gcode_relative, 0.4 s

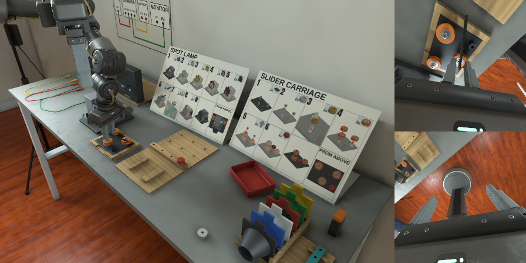R 360 -141 476, 0 0 -100, 0 -100 0, 110. L 410 272 59, -9 12 -99, -80 -60 0, 18. Base. Camera 346 -700 680, 33 77 -55, 92 -40 0

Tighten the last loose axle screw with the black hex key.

T2 G91 G1 X0.5 Y-0.1 Z-0.5 A0.0 B0.0 C0.0 S0.0
